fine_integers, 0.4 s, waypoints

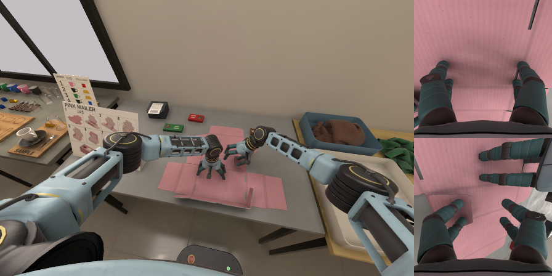R 554 -37 863, -1 47 -88, -1 88 47, 63, tips 19 -40 132, 19 39 131, -19 40 131, -19 -40 131. L 481 59 814, 0 0 -100, -1 100 0, 112, tips 19 66 131, 19 -66 131, -19 -66 131, -19 66 131. Base. Camera 127 14 1484, 65 12 -75, 19 -98 0
55404,-3679,86275,253,-30434,-7553,6345,1856,-4029,13152,1857,3935,13085,-1857,3970,13084,-1857,-4017,13086,48060,5896,81429,-155,31370,-15,11170,1861,6587,13112,1857,-6612,13118,-1857,-6604,13118,-1857,6560,13112,0,0,0

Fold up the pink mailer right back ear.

55434,-4942,88739,225,-30434,-7602,6317,1855,-3901,13077,1857,3969,13086,-1857,4004,13085,-1857,-3966,13085,47912,5972,80270,-123,31426,-7,10155,1908,6037,13275,1857,-6037,13299,-1857,-6257,13271,-1857,5867,13349,-10,39,0
